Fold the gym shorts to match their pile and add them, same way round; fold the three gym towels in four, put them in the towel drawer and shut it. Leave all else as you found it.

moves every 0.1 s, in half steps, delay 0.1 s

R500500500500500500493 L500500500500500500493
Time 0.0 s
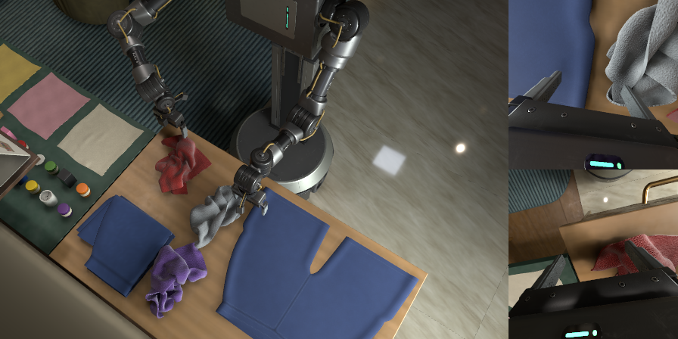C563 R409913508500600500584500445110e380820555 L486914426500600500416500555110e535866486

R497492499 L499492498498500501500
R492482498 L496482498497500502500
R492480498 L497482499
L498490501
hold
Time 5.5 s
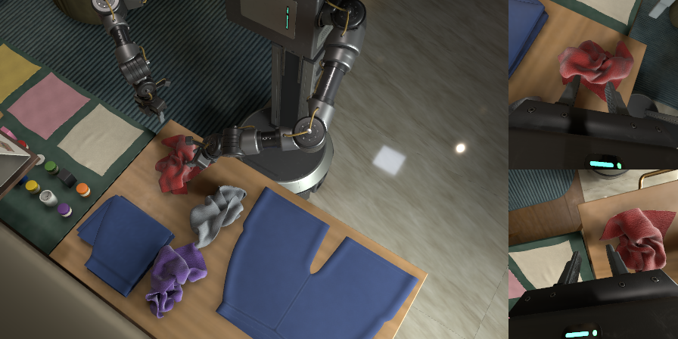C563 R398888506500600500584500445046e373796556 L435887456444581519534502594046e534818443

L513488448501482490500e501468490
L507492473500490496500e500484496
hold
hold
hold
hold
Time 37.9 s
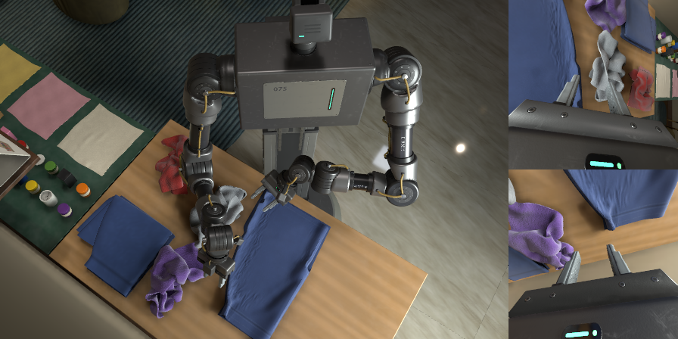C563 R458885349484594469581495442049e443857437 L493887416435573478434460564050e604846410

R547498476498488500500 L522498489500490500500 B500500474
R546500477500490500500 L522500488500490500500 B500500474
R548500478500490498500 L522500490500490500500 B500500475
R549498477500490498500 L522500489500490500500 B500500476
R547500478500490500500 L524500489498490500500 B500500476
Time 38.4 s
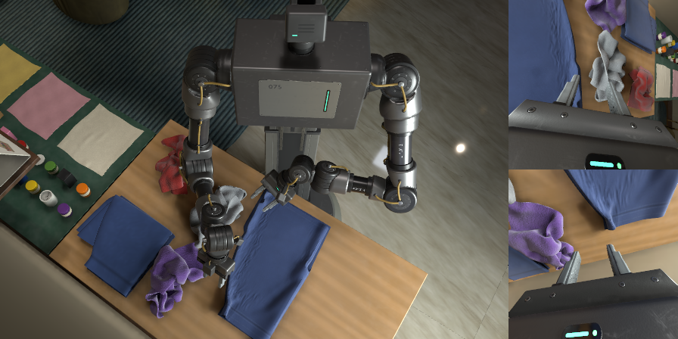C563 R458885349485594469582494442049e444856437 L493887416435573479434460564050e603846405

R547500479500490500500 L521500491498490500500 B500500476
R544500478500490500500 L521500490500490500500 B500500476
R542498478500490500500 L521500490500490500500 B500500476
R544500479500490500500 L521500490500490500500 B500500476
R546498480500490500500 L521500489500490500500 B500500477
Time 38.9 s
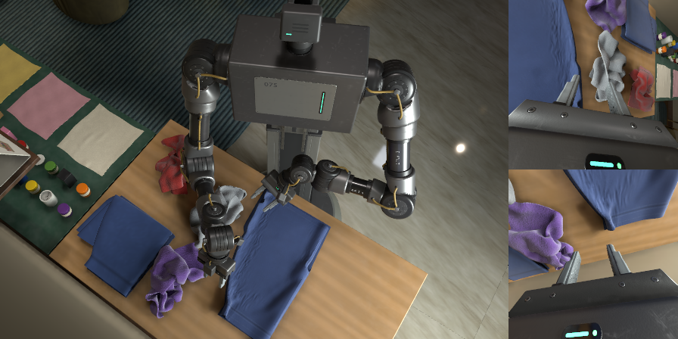C563 R458884349484594469581495442049e445854438 L493887416435573479434460564050e601847401

R545500479500490500500 L521500489500490500500 B500500478
R543498479500490498500 L520500488500490500500 B500500478
R541500480500490498500 L521500490500490500500e510504508 B500500479
R541500481500490500500 L518500490498490500500e508506511 B500500479
R541500481498492500500 L518500490498490500500e509506512 B500500479
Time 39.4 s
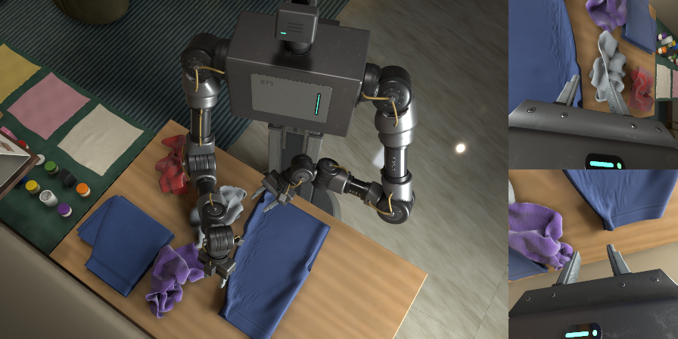C563 R459885349485594469582494443049e447853439 L494887416436573478433460563050e598848397

R539500481498492500500 L519500492500492500500e510506514 B500500480
R537500482500492500500 L518500491500492500500e510508516 B500500480
R539498481500490500500 L518500491500492500500e509508518 B500500481
R536498481500492500500 L518500491500490500500e507508519 B500500482
R537500483500492500500 L516500491500492500500 B500500482
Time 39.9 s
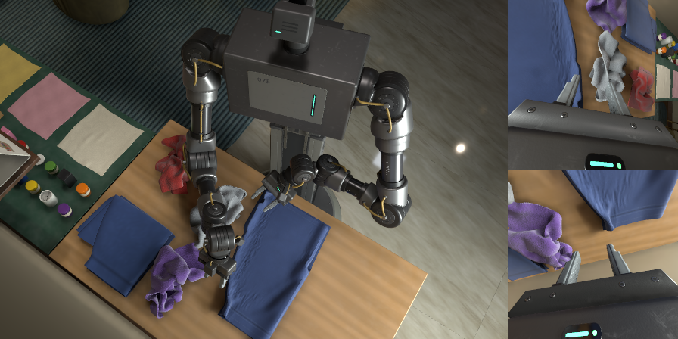C563 R459884349485594469582494443049e448851439 L494887416436573478433460563050e595850396

R535500485500492500500 L515500493500492500500 B500500482
R531500486500492500500 L515500493498492501500 B500500484
R533500485499494498500 L514500493498492501500 B500500485
R533498486499494498500 L514500493500494500500 B500500485
R529498487500494500500 L514500493500494500500 B500500485
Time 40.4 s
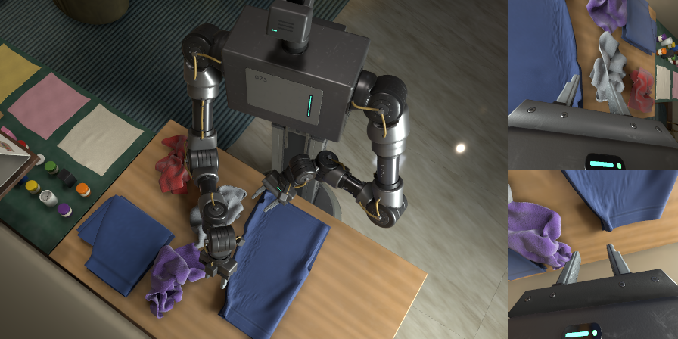C563 R460885349485594469582494443049e450849440 L494887416436573477433460563050e592852396

R527500486500494500500 L514500492500494500500 B500500486
R526500485500494500500 L512500493500494500500 B500500487
R528500489500494500500 L512500493500494500500e503506512 B500500488
R526500489500494500500 L513502495500494500500e504506514 B500500489
R524500490500494500500 L511502495500494500500e504504514 B500500490
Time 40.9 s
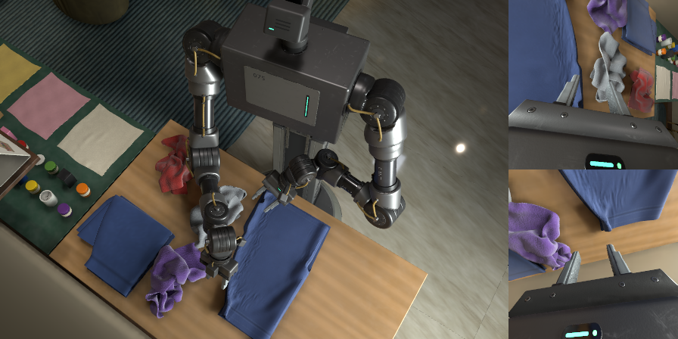C563 R460885348485594469583494444049e451847440 L494887416436573477433460562050e591853396

R521498489500494500500 L510500493500494500500 B500500490
R518500492500496500500 L508500494 B500500491
R516500493500496500500 L509500496500496500500 B500500492
R516500492 L507500497500496500500 B500500493
R516498492500496500500 L508500498500496500500 B500500493
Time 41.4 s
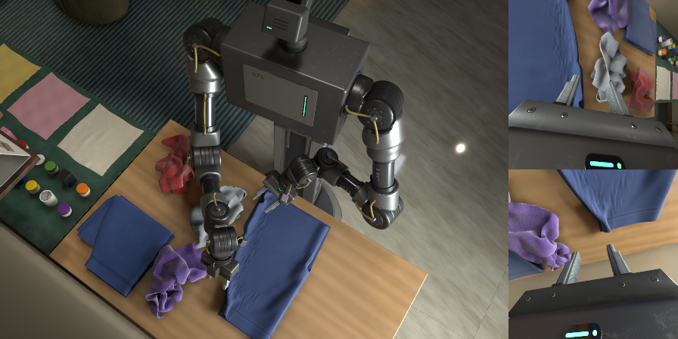C563 R461884348485594469583495445049e452846440 L495887415436573477432460562050e590854397

R514500493 L507500497 B500500494
R513500494500498500500 L505500497500496500500 B500500495
R511500495500498500500 L505500497 B500500496
R509500496 L504500500 B500500497
R508500498500498500500 L504500498497498499500
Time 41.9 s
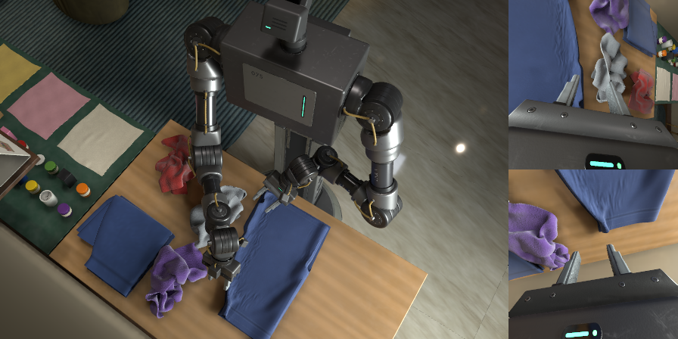C563 R462884347485594469583495445049e453845439 L495887415436573477432460561050e590854397

R507498496 L504500498 B500500499
R505498497500498500500 L502500499500498500500
R504500498 L502500499
R504500498 L502500499
hold
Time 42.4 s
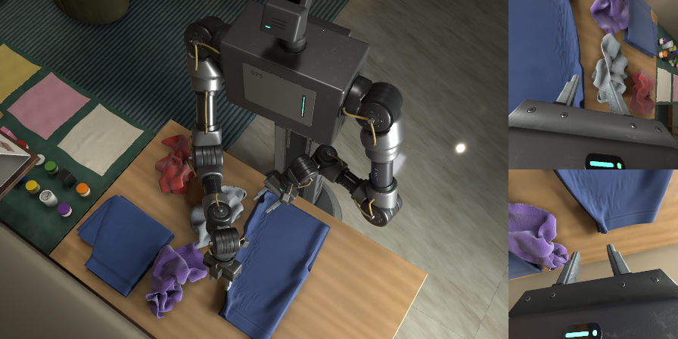C563 R463884347486594469584495446049e453844439 L496887415436573476431460561050e590855399

hold
hold
R500500500501494502500 L503500496499504498500
R501502502501488502503 L506500490497508495503e514492484
R499504503502482504500 L511500481496512491500
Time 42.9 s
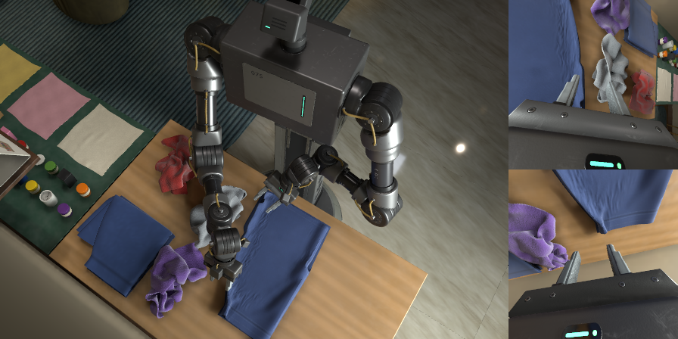C563 R463884347486594469585496448049e453844439 L496887415437574476432461562050e591854397

R501506506500476504504 L513502478495516489500
R502506508501472506500 L516502474493520490500
R503508510501468506500 L518502473494522487500
R504508512501466506500 L520502472493522486500
R504510513503466505503 L519504470493522486503
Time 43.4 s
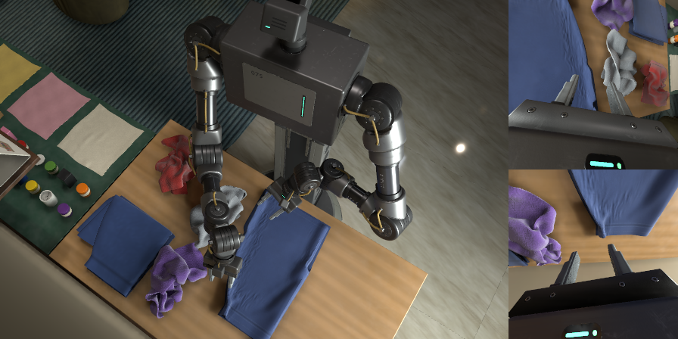C563 R464886349489594466595500470053e453847442 L500888408441578482439472574053e594842377

R505510515504466507500 L521504474493524486500e471398380
R506510517502466508500 L524506472493524486505
R506512517501468506500 L524508472494522483500
R507512519501468506503 L525510474494522483506
R508512521503466505500 L523508470492522484500
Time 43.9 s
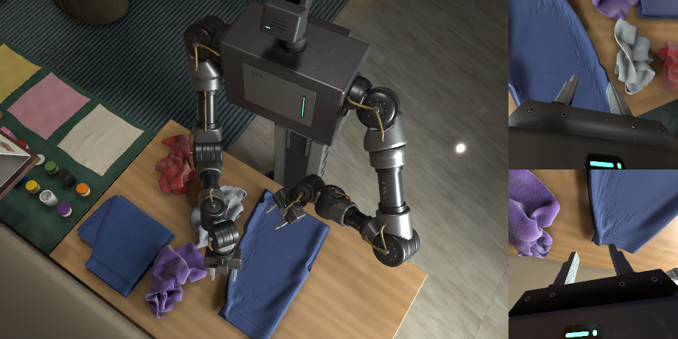C563 R466889353494594466600506500059e453849447 L505889400448584486453485587059e585819353

R509512522501466506500 L524510472492522484500
R513512522501466506500 L523510470495522485500
R512514523502466508503 L521510470495524485503e470450472
R512512523504468507500 L521510470492524484500e470454475
R511514526504468507500 L519508470492522484500
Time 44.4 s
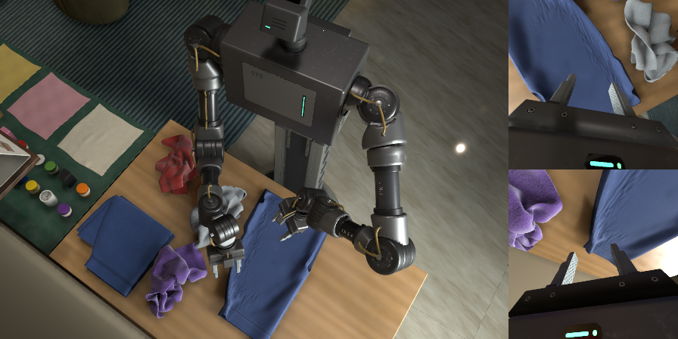C563 R468892358498594466594513530062e455852451 L510891392456589490470496595062e578807345

R511514526501466506500 L521508471492522484500
R511514526501466506503 L520508472493522486503
R513516527503466505500 L521510470493522486500
R513514522503470505500 L517510471494520487500e497484495
R507510514502480504500e496502502 L512506483496512491500e499494498
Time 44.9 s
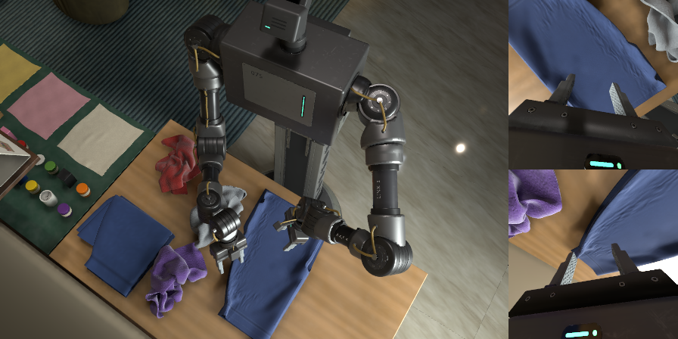C563 R472896365504595468579517559065e456854455 L516894384467594492492506599065e575800342

Re487496493
R500500504 L502500499499502498500
R505506515505494502500 L505504488499512494500
R510512524509488504500e516500496 L514508479499520489500
R510510520508490503500e504496487 L513506482500516491500
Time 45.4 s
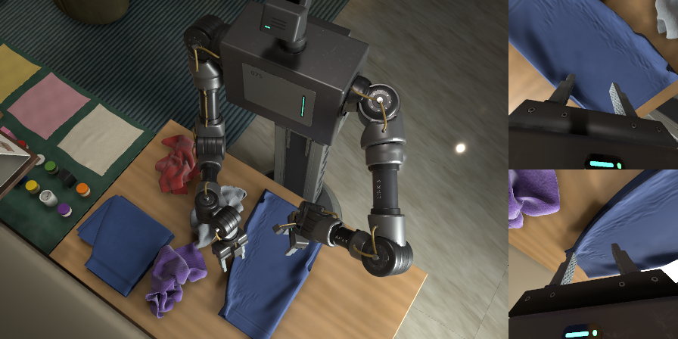C563 R473897368504595470574517565065e456853454 L517895381471595492500508600065e575798342

Re487490478
Re472484471
Re465482471
R500498500e461480471
Re455476469
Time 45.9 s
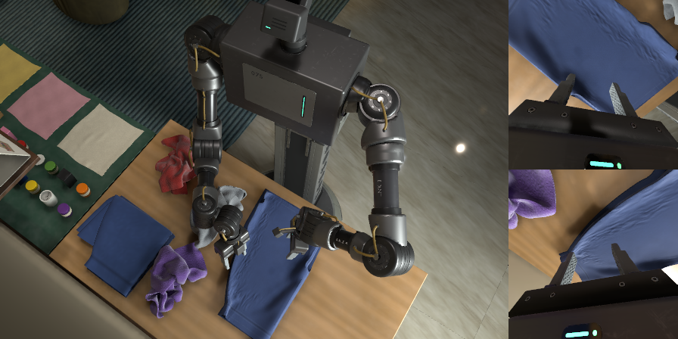C563 R473898370504596473572516567065e449849448 L519895380473596494505508600065e575797341

Re450474467
Re447470466
Re447466466
Re447462466
Re450460467
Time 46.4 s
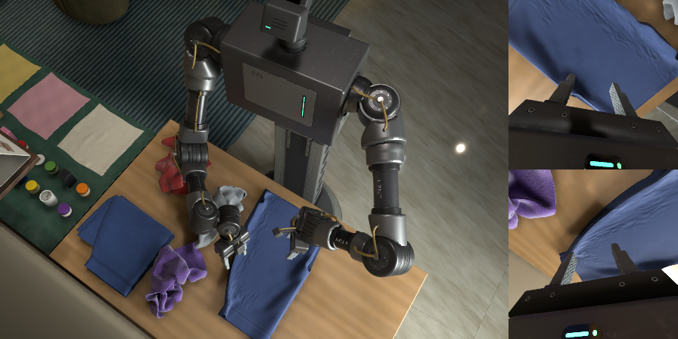C563 R474898370504596473572516567065e436841440 L519895380473596494505508600065e575797341

Re453456465
Re455452464
Re460450464
Re466446463
Re470444463
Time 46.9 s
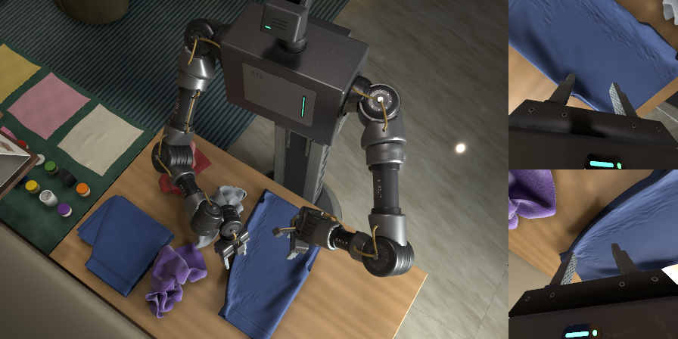C563 R474898370504596473572516567065e425829431 L519895380473596494505508600065e575797341

R500500500500500500503e476442461 L500500500500500500503
R506504513504496500500e487450464 L505506493498508496500
R515510530510492502500e504472476 L513512478499520489504
R521514546515488504500 L520516468499528485500e505492497
R523516551516486505500 L522520464500530482500e501492497
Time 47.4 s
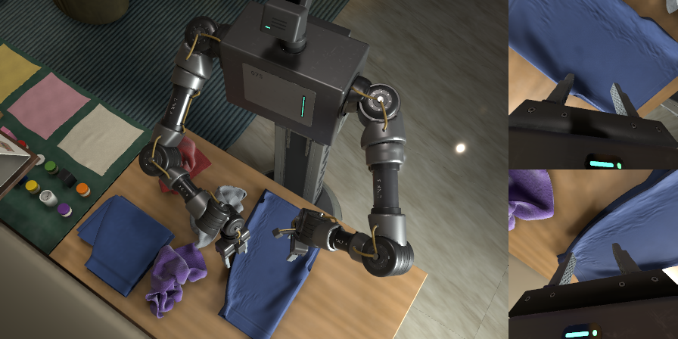C563 R475900374504597477570514570068e423819423 L520897377477597496514508599069e575796341

R526518552515486504500 L524524468501530484500e498500501
R526520552515486504503e522496487 L522526469499530485500e496506502
R522522549515488504500e523486479 L520530472498530483503e490514503
R520522544516488505500e529484477 L516532474498530483500
R515530539516488505500e530496485 L514536479499528485500
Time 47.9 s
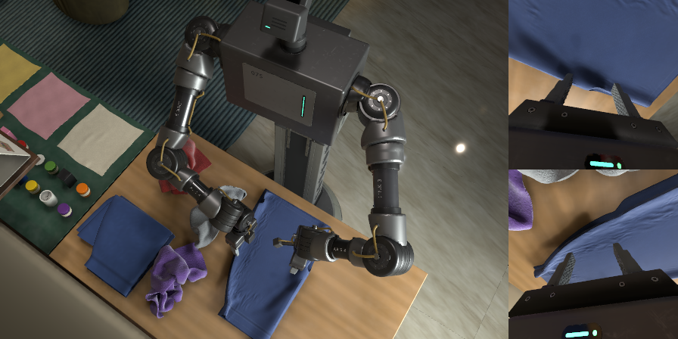C563 R482905387502600491560506579071e430819420 L526904369492600499541504591072e573797342

R513534531515488504500 L513538485500524487500
R510544524 L511548490500516491500e486530512
R508554516 L506556495e503548519
R505554511 L505556497499502498500e506550521
R504546507500498500500 L504546498e502536517
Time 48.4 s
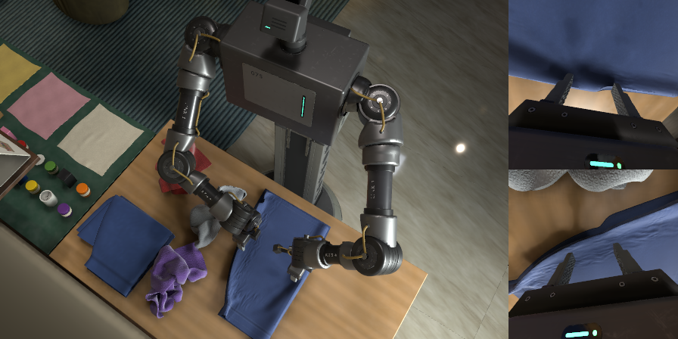C563 R484916393500600500555500583071e436823421 L528916366500600500555500584072e570806345

R502528504 L500528500e497518508
R498514501500500500500
R498504501
hold
L500504500
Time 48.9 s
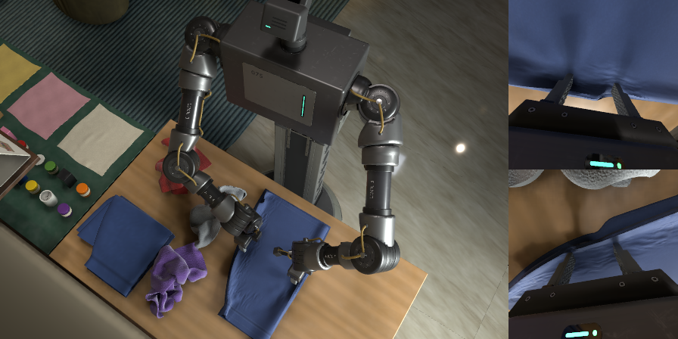C563 R485921394500600500555500584071e437825422 L529921365500600499555500583072e570808346

R498506501500500500493 L500504500500500500492
hold
hold
hold
R498504501500502500492 L500504500500500500492
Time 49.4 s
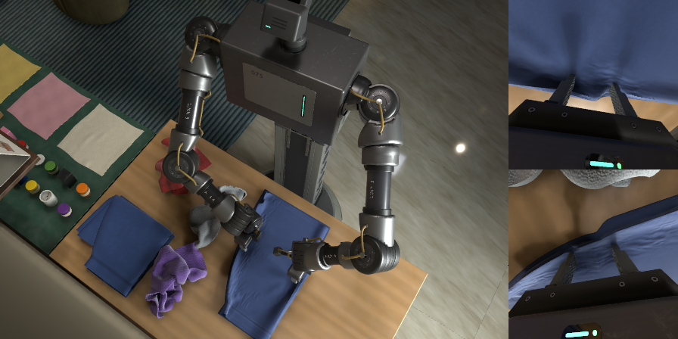C563 R485921394500600499554500584064e437825422 L529921365500600499555501583064e570808346

hold
hold
R497506499501500502490 L502504499500498500490
R497506499501500502490 L502504499500498500490
hold
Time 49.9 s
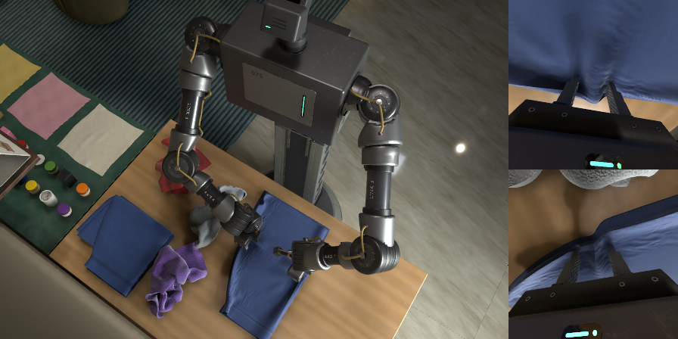C563 R485921394500600500555500584047e437825422 L529921365500600499555501584047e570808346

R498506501500500500493 L502504499502500499493
hold
L499504498500500500500
hold
L502504499
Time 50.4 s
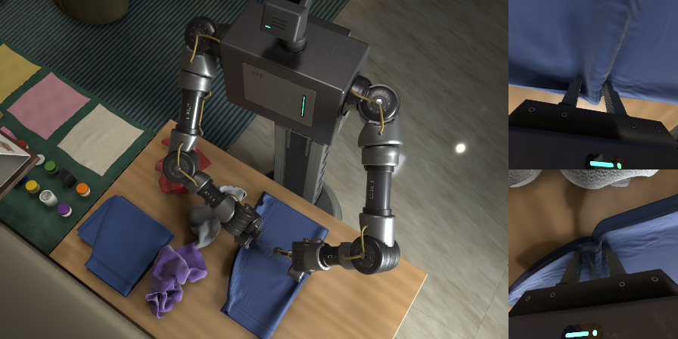C563 R485921394500600499555500584040e437825422 L529921365500600500555500584040e570808346

R497506499500500500490 L502504499500500500492
R497504499500500500490
hold
R497506499500500500493 L500504500500500500490
L500504500500500500490
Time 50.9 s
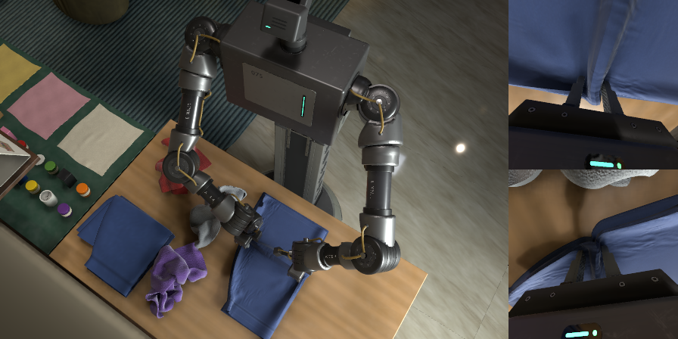C563 R485921394500600499555500584031e437825422 L529921365499600500555501584023e570808346

hold
hold
hold
hold
R498506501501500502490 L502504499502500499493
hold
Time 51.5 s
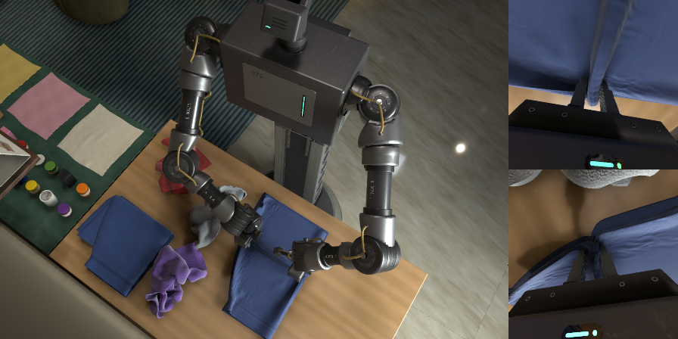C563 R485921394500600499554501584016e437825422 L529921365500600500555500583023e570808346

hold
hold
R498504501502502499492 L502504499499500498492
R498504501502502499492 L502504499499500498492
R496506500500500500500 L502504499500500500494
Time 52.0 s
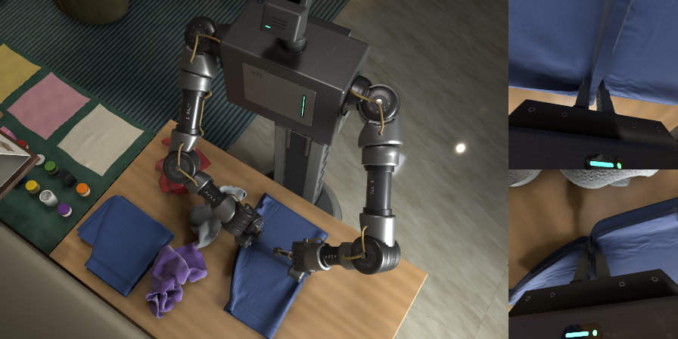C563 R485921394500600500555500584009e437825422 L529921365500600500555500583012e570808346

L502504499500500500494
L502504499500500500494
hold
hold
hold
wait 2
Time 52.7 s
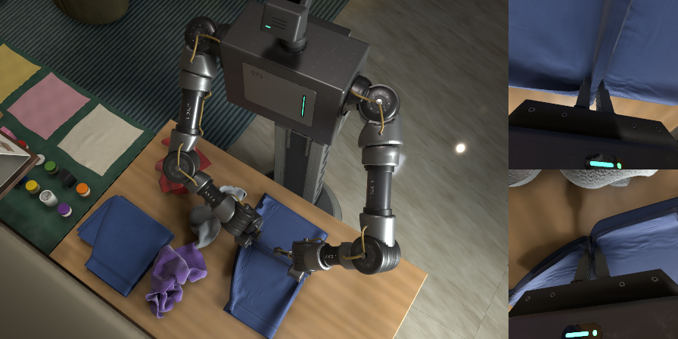C563 R485921394500600500555500584009e437825422 L529921365499600500555501583011e570808346

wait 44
R495494498 L502494499
R495482498497500504500 L501482497498498501500
R496468496496500504500 L498466496496498502500
R497454495496500504500 L497454495495500503500
R495444494494502505500e488466481 L497444495493500504500
R493438490492502506500e489448470 L494440492491500504500
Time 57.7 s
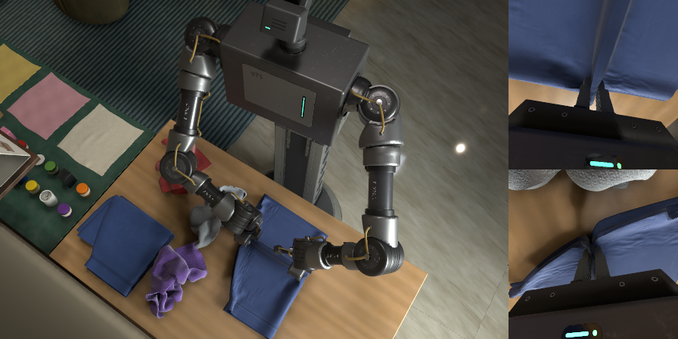C563 R484912393497600496555505583009e435820419 L528912364497600496555505584011e573803344

R491440487490500507500e494434461 L492440488491500504500
R490440485490498507500e498426456 L490440485489500505500
R487440482488500508500e502422459 L487438482488500508500
R484440481488500508500e506422463 L484440481487500509500
R483440479488500508500e506424468 L482440478487500509500
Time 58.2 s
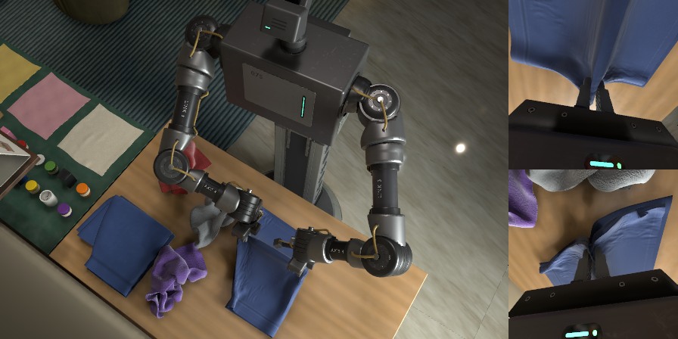C563 R482897389491599487554516582009e434802409 L525897361492599487554515583011e575793340

R479440477488500508500e508426471 L481442476487500506500
R479440475488500508500e507434479 L479440475487500506500
R478442473489500510500e510430479 L478442473488500508500
R478444473487500511500e513428480 L477444471487500509500
R478444473487500509500e509438487 L478446473487500509500
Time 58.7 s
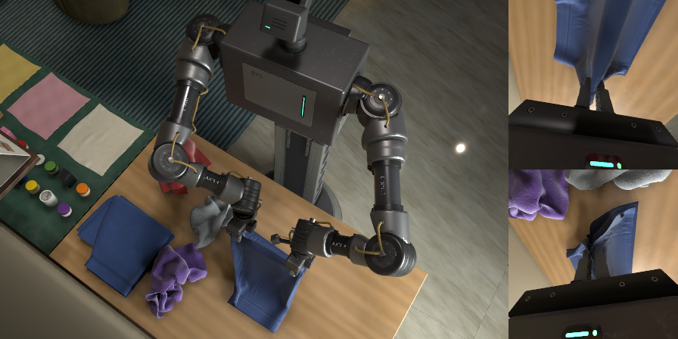C563 R476882383484596476553529580009e436783403 L520882354485596476552528580011e574783338

R479444475488500508500e502440490 L476444474487500506500
R476444474490500507500e510434493 L476444474489500505500
R473448473490500507500e504438494 L474446475489500505500
R473448473490500507500e498448496 L473448473490500507500
R472448471490500507500 L471448470490500507500
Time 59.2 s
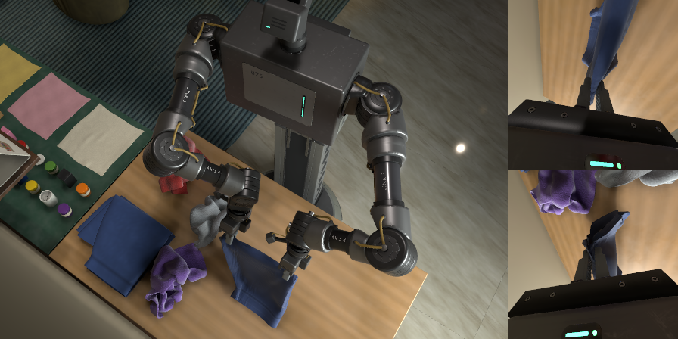C563 R470868376478592467550540577008e436768402 L514868347479592466550540577010e571773337

R471448470490500507500 L471448470489500505500
R470450471490500507500e489454505 L470450471489500505500
R467450470490500507500e498440505 L467450470489500505500
R467450470490500507500e501440506 L467452470490500507500
R467450470490500507500e491452509 L467452470490500507500
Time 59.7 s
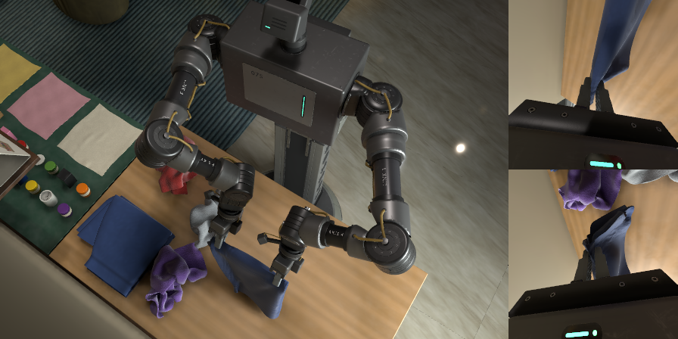C563 R462855368472587459547550573008e435755403 L506855339474587459548549573010e569765337

R468456471490500507500e485464510 L469454469490500507500
R471462474491500504500e487472509 L471460474491500504500
R476470479493500504500 L476470479493500504500
R481478485495500503500 L481478485495500503500
R492488493 L491488491
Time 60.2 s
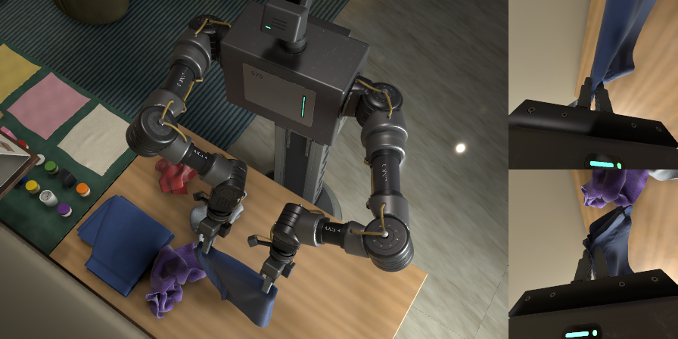C563 R455845361469582453545557569008e432748405 L498845332470583453545556569009e567760337

hold
hold
hold
R498500501
hold
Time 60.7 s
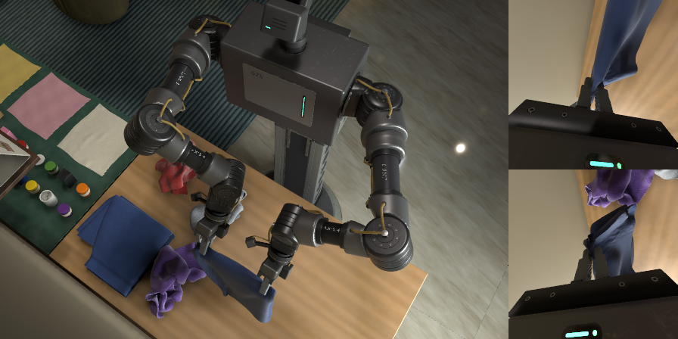C563 R454844360469582452545557569008e431748405 L498844332469582452545557569009e567760337

hold
hold
hold
L501498502
hold
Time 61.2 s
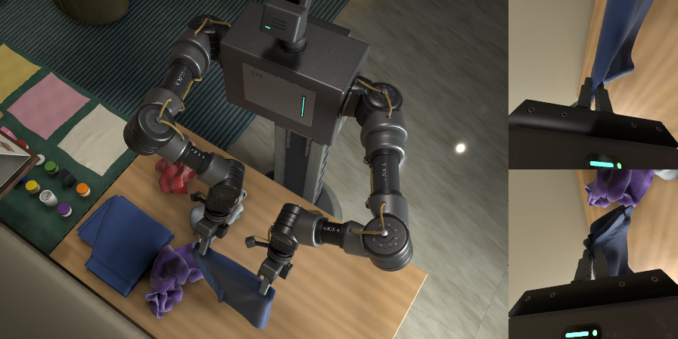C563 R454844360469582452545557569008e431748405 L498844332469582452545557569009e567760337

hold
hold
hold
hold
hold
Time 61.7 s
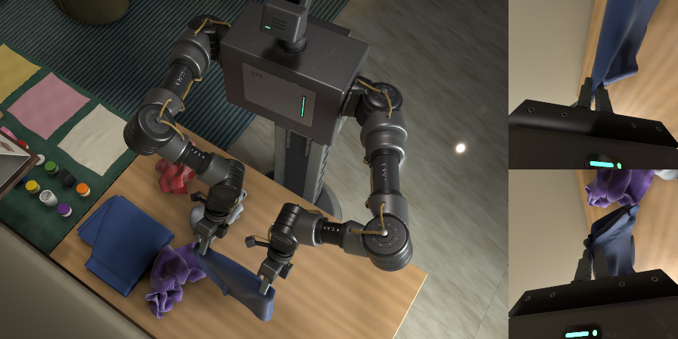C563 R454844360469582452545557569008e431748405 L497844332469582452545557569009e566760337

hold
hold
hold
hold
hold
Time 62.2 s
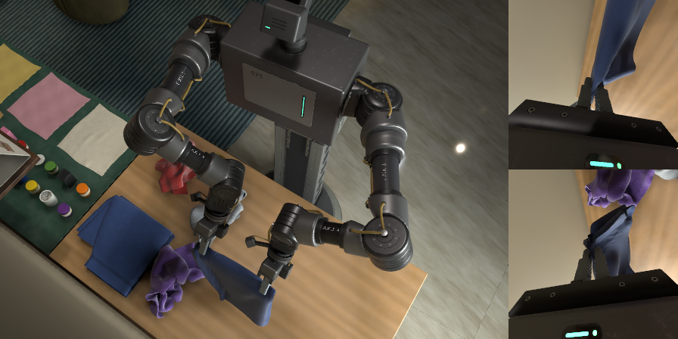C563 R454844360469582452545557569008e431748405 L497844332469582452545557569009e566760337

hold
hold
hold
hold
hold
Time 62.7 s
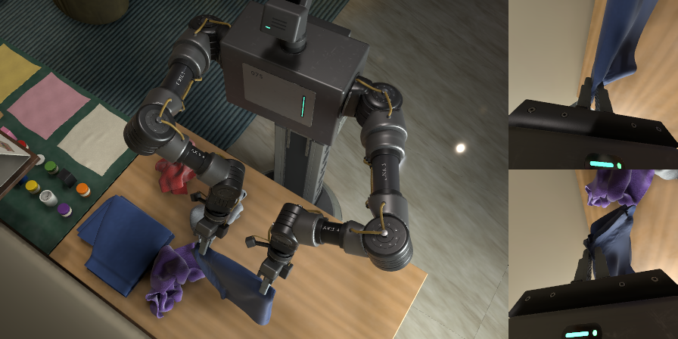C563 R454844360469582452545557569008e431748405 L497844332469582452545557569009e566760337

hold
hold
hold
hold
hold
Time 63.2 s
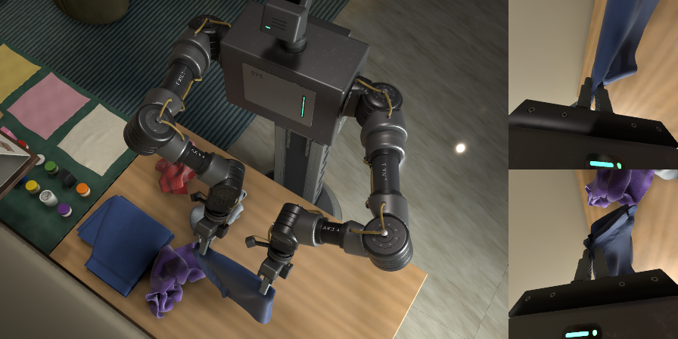C563 R454844360469582452545557569008e431748405 L498844332469582452545557569009e566760337

hold
hold
hold
hold
hold
